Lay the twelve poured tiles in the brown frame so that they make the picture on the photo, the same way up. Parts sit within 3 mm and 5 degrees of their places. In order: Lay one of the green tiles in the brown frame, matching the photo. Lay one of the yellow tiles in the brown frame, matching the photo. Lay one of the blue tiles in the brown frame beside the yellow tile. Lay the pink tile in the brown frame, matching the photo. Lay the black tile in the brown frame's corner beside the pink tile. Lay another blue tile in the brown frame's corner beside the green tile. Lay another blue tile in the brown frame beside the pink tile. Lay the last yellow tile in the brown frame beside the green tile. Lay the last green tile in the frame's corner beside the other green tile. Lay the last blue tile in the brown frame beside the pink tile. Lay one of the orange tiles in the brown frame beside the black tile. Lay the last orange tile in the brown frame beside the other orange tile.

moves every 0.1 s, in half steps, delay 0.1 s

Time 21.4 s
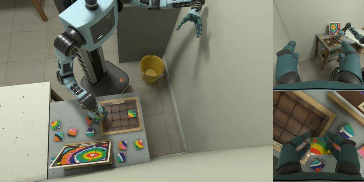C568 R460776309518596477422499437041t519472631i519529631m481531632r481469631e402756370 L590705431470524408405491529112t519566631i519434631m481434631r481566631e542725506

R645496480469558482500m500490498r500509499
R630502485463552482500e589504510
R613508489463544485500e573500514
R584520493468532488500m500490497r500510498
R558528497477522491500r500511498
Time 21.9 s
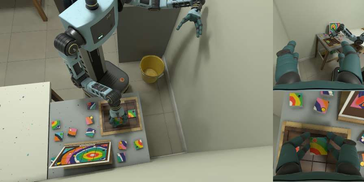C568 R489775303512586451403498474041t519472631i519529631m481531631r481469631e424758369 L590705431470523408405491529112t519566631i519434631m481434631r481566631e542725506

R531524499m500489497
R513516502495504497500m500489498r500512498
R501506502
hold
Rm500488498r500513497
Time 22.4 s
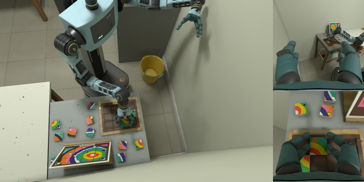C568 R497779302509580441401499484041t519472631i519529631m481530631r481469631e429758371 L590705431470523408405491529112t519566631i519434631m481434631r481566631e542725506

R497502500
R496510501
R497520503m500487498r500513497
R497524503r500514497
R497524503m500486498
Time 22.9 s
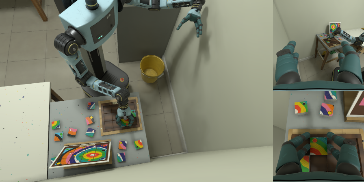C568 R497780302509580441401500484041t519472631i519529631m481531631r481470631e428758371 L590705431470523408405491529112t519566631i519434631m481434631r481566631e542725506

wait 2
R497502500m500485497r500514497
Rr500515497
hold
Rt500493500i500507500m500491498r500509498
R497500500t500483500i500517500m500503500r500497500
